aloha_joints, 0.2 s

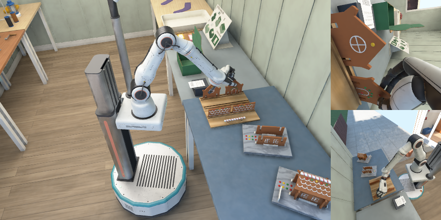R joints -14 23 118 -67 -51 -3, 639 301 124, 71 27 -65, -33 94 4, 17, tips 22 46 176, 34 85 178, 9 82 178, -14 57 94, -30 55 85. Torso joints 541. Base. Camera 441 -1157 1218, -15 72 -68, 99 13 -8
[-0.236, 0.407, 2.054, -1.172, -0.882, -0.047, 0.12, 0.022, 0.046, 0.176, 0.034, 0.085, 0.178, 0.009, 0.082, 0.178, -0.014, 0.057, 0.094, -0.030, 0.055, 0.085, 0.541, 0.000, 0.000, 0.000]

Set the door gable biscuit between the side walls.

[-0.235, 0.420, 2.049, -1.161, -0.883, -0.060, 0.06, 0.022, 0.050, 0.176, 0.034, 0.080, 0.178, 0.009, 0.076, 0.177, -0.014, 0.058, 0.093, -0.030, 0.055, 0.085, 0.541, 0.000, 0.000, 0.000]
